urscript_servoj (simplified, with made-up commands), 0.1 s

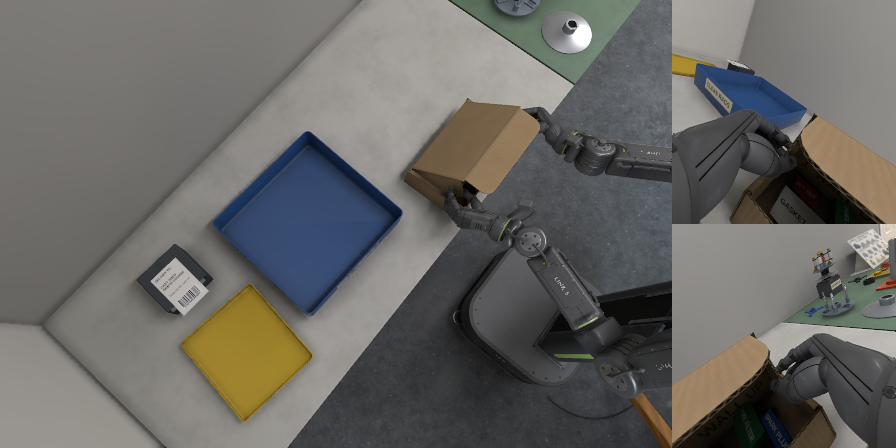R joints -6 10 -30 95 -60 -36 149, 506 -90 953, 75 53 -39, 58 -81 1, 5, tips 15 32 104, 19 52 107, 2 48 107, -10 41 102, -23 40 92. L joints -10 11 -21 99 -56 -29 143, 505 140 956, 76 -52 -38, -57 -82 -1, 6, tips 13 -33 104, 19 -53 107, 4 -51 108, -10 -46 101, -23 -41 91. Torso joints 908. Base. Camera 493 603 1986, 16 -21 -96, -77 -64 1
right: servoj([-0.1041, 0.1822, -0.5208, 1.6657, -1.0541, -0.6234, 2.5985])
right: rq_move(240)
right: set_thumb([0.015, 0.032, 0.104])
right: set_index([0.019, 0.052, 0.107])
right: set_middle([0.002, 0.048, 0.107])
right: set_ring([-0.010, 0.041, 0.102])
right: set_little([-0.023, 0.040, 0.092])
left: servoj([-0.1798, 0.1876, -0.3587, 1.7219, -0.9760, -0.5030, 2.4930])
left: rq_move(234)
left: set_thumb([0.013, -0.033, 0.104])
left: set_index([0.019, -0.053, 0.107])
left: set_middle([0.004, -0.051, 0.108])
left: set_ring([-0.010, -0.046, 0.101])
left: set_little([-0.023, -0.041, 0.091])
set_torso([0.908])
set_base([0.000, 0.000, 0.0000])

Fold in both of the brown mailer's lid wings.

right: servoj([-0.0988, 0.1898, -0.5256, 1.6674, -1.0242, -0.6195, 2.5812])
right: rq_move(242)
right: set_thumb([0.014, 0.032, 0.104])
right: set_index([0.018, 0.052, 0.107])
right: set_middle([0.002, 0.049, 0.107])
right: set_ring([-0.010, 0.042, 0.102])
right: set_little([-0.023, 0.041, 0.092])
left: servoj([-0.1824, 0.1276, -0.3481, 1.7027, -1.0311, -0.5400, 2.5024])
left: rq_move(255)
left: set_thumb([0.016, -0.044, 0.100])
left: set_index([0.017, -0.041, 0.103])
left: set_middle([0.004, -0.041, 0.104])
left: set_ring([-0.010, -0.047, 0.102])
set_base([0.000, 0.000, -0.0001])
